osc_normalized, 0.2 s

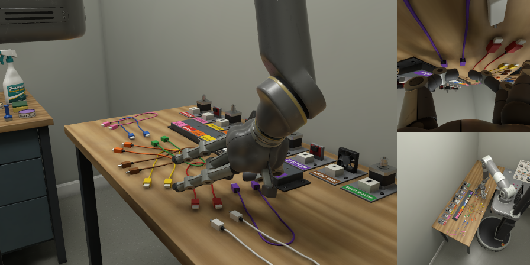R 400 -208 35, 20 63 -75, -89 44 13, 19, tips 0 -23 158, 30 125 157, 0 20 160, -30 125 157. Base. Camera -104 -749 378, 57 76 -31, 80 -60 -1

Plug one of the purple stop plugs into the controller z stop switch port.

[-0.010, -0.013, -0.096, 0.035, -0.006, -0.006, 0.76, 0.000, 0.000, 0.000, 0.000, 0.000, 0.000, 0.000, 0.000, 0.000, 0.000, 0.000, 0.000, 0.000, 0.000, 0.000]
